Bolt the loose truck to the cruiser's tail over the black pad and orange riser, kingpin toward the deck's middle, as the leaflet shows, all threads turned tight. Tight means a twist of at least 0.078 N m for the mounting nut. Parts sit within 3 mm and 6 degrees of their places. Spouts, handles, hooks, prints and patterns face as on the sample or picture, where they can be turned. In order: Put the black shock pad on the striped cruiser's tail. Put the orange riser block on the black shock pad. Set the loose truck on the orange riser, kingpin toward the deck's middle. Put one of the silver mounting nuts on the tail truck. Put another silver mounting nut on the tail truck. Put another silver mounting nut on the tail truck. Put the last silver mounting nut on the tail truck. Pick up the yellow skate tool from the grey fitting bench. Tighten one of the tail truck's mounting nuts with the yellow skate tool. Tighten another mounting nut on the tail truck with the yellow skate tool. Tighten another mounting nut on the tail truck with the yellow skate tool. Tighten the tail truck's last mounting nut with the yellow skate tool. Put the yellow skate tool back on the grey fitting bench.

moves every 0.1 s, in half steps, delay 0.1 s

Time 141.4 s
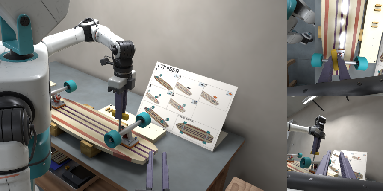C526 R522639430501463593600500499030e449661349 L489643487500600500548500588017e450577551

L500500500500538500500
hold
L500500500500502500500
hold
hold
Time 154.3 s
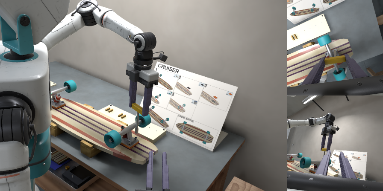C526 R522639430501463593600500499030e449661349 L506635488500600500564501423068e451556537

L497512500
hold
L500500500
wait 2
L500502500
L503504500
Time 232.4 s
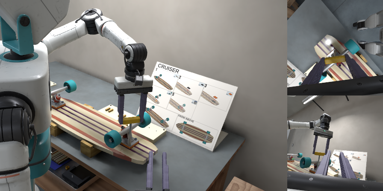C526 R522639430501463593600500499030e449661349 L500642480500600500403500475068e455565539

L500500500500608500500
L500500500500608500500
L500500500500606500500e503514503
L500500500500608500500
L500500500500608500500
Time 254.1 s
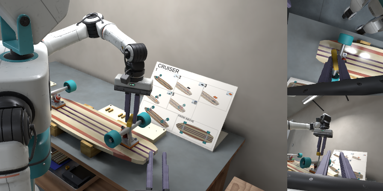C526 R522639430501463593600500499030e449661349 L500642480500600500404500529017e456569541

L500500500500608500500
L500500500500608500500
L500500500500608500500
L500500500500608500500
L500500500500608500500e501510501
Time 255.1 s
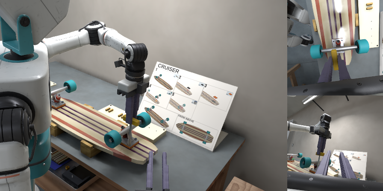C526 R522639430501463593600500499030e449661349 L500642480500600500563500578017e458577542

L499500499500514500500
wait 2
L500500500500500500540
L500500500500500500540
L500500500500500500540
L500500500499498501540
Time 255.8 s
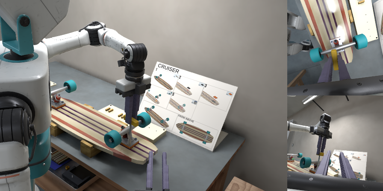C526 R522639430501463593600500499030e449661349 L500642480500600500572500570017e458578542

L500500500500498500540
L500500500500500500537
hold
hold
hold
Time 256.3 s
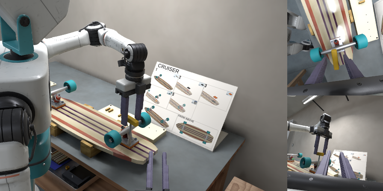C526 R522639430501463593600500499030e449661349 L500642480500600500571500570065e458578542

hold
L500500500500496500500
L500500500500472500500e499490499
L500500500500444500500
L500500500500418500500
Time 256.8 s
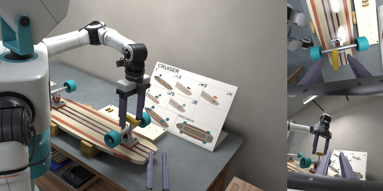C526 R522639430501463593600500499030e449661349 L500642480500600500560500580081e458577542

L500500500500400500500
L500500500500392500500
L500500500500392500500e496482498
L500500500500392500500
L500500500500392500500
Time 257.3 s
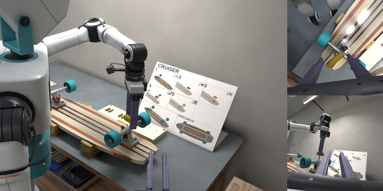C526 R522639430501463593600500499030e449661349 L500642480500600500470500596081e457574541

L500500500500392500500
L500500500499392499500e495478497
L500500500499392499500
L500498500500392500500
L500500500499392501500
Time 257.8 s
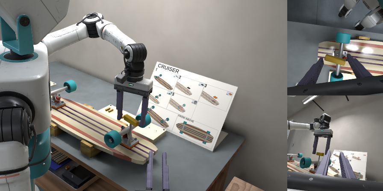C526 R522639430501463593600500499030e449661349 L500642480500600500403500525081e456569541

L500500500499392501500
L500500500500392500500e495478494
L500500500500392500500
L500500500500392500500
L501500501500392500500
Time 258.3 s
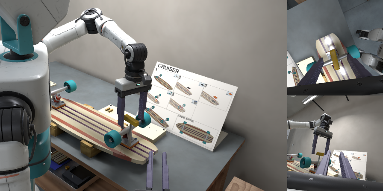C526 R522639430501463593600500499030e449661349 L500642480500600500428500431081e455565539

L500500500500392500500e494474490
L500500500500392500500
L499498499500392500500
L500500500500392500500
L500500500500394500500e492472485
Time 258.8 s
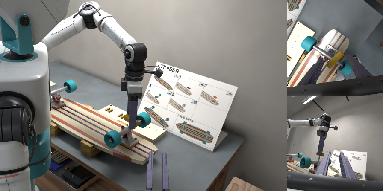C526 R522639430501463593600500499030e449661349 L500642480500600500521500402081e453559537

L500500500500394500500
L500500500500392500500
L500500500500392500500
L500500500500392500500
L500500500500394500460e490470477
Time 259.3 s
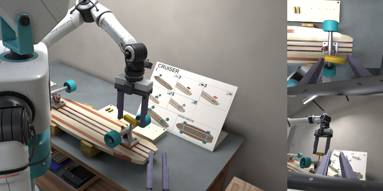C526 R522639430501463593600500499030e449661349 L500642480500600500594500466081e451551533

L500500500500408500460
L500498500500430500460
L500498500500460500460
L500500500500490500460
L500502500500526500460
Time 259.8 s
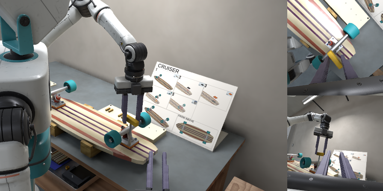C526 R522639430501463593600500499030e449661349 L500642480500600500596500529030e449546528

L500500500500554500500
L500500500500578500500
L500500500500594500500
L500500500500600500500
L500500500500600500500
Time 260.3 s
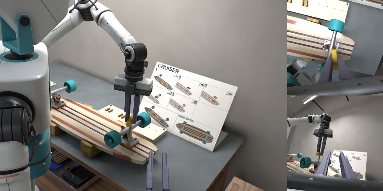C526 R522639430501463593600500499030e449661349 L500642480500600500594500466017e451550531

L500500500500600500500e506522516
L500500500500600500500
L500500500500600500500
L500500500500600500500
L500500500499602501500
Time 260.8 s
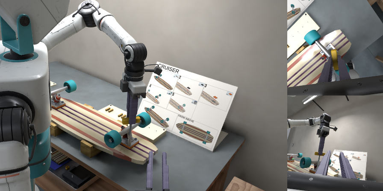C526 R522639430501463593600500499030e449661349 L500642480500600500527500404017e453557536

L500500500500602500500e505520509
L500500500500600500500
L500500500500600500500
L500500500500600500500
L500500500500602500500
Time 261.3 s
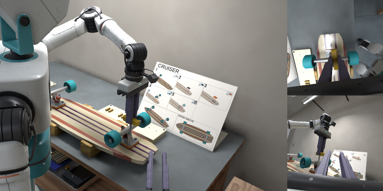C526 R522639430501463593600500499030e449661349 L500642480500600500438500422017e455563539

L500500500500602500500e504514504
L500500500500600500500
L500500500500600500500
L500500500500598500500
L500502500500586500500
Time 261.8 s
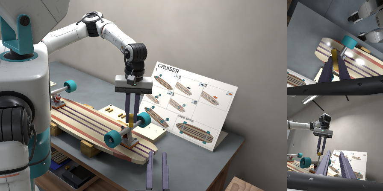C526 R522639430501463593600500499030e449661349 L500642480500600500400500505017e456568540

L500500500500568500500
L500500500500538500500
hold
hold
L500500500500500500540
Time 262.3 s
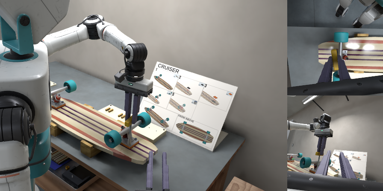C526 R522639430501463593600500499030e449661349 L500642480500600500410500544017e456571541

L500500500500500500540
L500500500500500500540
L500500500500500500540
L500500500500500500540
L500500500500500500530
hold
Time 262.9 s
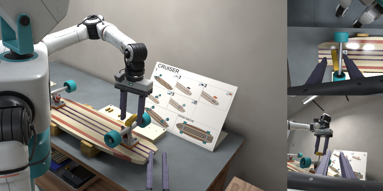C526 R522639430501463593600500499030e449661349 L500642480500600500410500545057e456571541

hold
hold
hold
L500500500500496500500
L500500500500474500500e497490497
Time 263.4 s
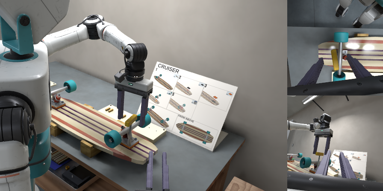C526 R522639430501463593600500499030e449661349 L500642480500600500410500544081e456571541

L500500500500448500500
L500500500500424500500
L500500500500410500500
L500500500500404500500e496480496
L500500500500402500500
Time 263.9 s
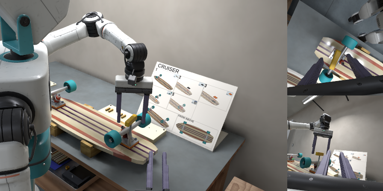C526 R522639430501463593600500499030e449661349 L500642480500600500401500484081e456568540

L500500500500402500500
L500502500500404500500
L500500500500418500500
L500500500500436500500e495482494
L500500500500464500500
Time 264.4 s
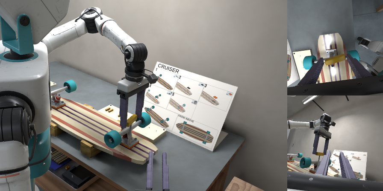C526 R522639430501463593600500499030e449661349 L500642480500600500446500416081e455564539

L500500500500488500500
hold
L500500500500500500460
L500500500500500500460
L500500500500500500460
hold
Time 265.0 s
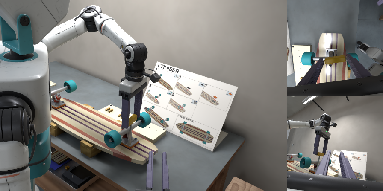C526 R522639430501463593600500499030e449661349 L500642480500600500456500410081e454562538

L500500500500500500460
L500500500500500500490
L500500500500506500490
L500500500500526500490
L500500500500552500500
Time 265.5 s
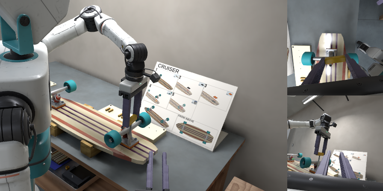C526 R522639430501463593600500499030e449661349 L500642480500600500454500411068e454562538

L500500500500576500500
L500500500500592500500
L500500500500598500500
L500500500500598500500e502514506
L500500500500586500500
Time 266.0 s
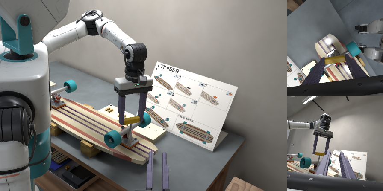C526 R522639430501463593600500499030e449661349 L500642480500600500408500462068e456567540

L500500500500568500500
L500500500500538500500
L500500500500514500500
hold
hold
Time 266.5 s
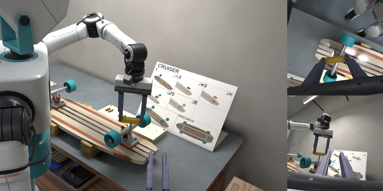C526 R522639430501463593600500499030e449661349 L500642480500600500400500510068e456569540

L500500500500496500500
L500498500500488500500
L500488500499490501500
L503476497496496501500
L512474489486498499500
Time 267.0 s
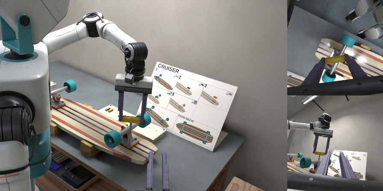C526 R522639430501463593600500499030e449661349 L500640480500600499400500504068e456568540

L519480483476498500500
L525484477469498501500
L528482475465500499500
L528480475463500501500
L528480475463498501500
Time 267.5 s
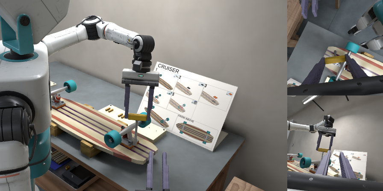C526 R522639430501463593600500499030e449661349 L506635474500596474400501503068e454573545

L530480473465498499500
L531480475465498499500
L530478476463498501500
L528478478464500502500
L530478476466500501500e501530501
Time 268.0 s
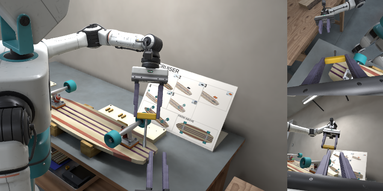C526 R522639430501463593600500499030e449661349 L514629468499582443400500502068e454583549

L530478476465498499500
L527476479466498501500
L525478483469498501500
L519486486479498500500
L510492491486498499500
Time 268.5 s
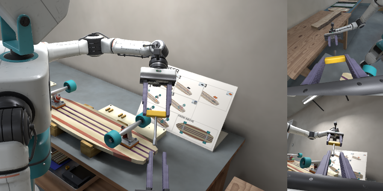C526 R522639430501463593600500499030e449661349 L522623462499561421400500501068e455592548

L504494496
hold
hold
hold
R500496508
R500492518
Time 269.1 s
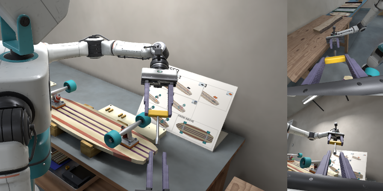C526 R522639430501463593600500499030e449661349 L522622461500558418400500500068e455594548

R501486531
R499484541
R500484543499500499500
R501484540
R500486530
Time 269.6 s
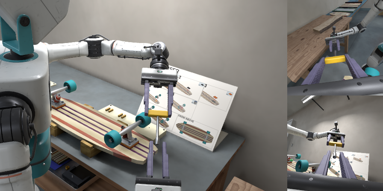C526 R523635440500463593600499500030e451662353 L522623461500558418400500500068e455594548

R500492521
R501496510
R500498503
hold
R500500500500500500470
hold
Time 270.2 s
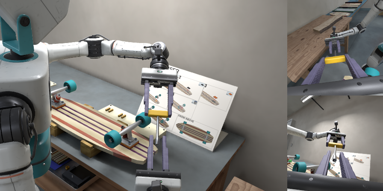C526 R523633443500463593600500499030e452662355 L522622461500558418400500500068e455594548

hold
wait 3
L500500500500500500522
hold
hold
hold
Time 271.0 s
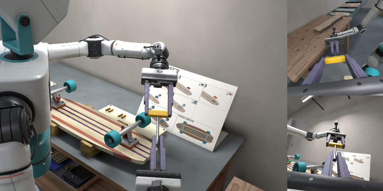C526 R523633444500463593600499500013e452662355 L522623461500558418400500500068e455594548

hold
hold
L500496506
L499490514
L500478530
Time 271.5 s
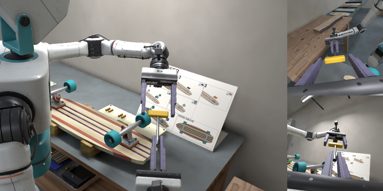C526 R523633443500464593600500499013e452662354 L522622462500558418400500500090e455594548

L500466545
R500504500500502500500 L500458557
R501512504496504501500 L499456562
R502526509490510504500 L500464554
R506544513484516506500 L501474537
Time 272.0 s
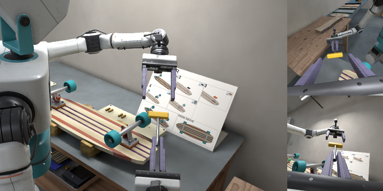C526 R523635444503466594600500497013e452663354 L522612476500558418400500500090e452590551

R508558515478520506500 L499486520
R509564516476522506500
R509566516475524508500 L500500500
R509566516475524508500
R509568516474524507500
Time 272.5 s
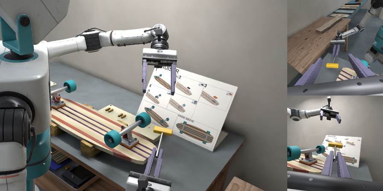C526 R525651448524487596597504476013e443662349 L522610480500558418400500500090e451589552

R508568515474524507500 L500500500
R508568515474524507500
R509568513473524508500
R506562510477522507500e530474468
R504546507483516505500e504498499 L500500500
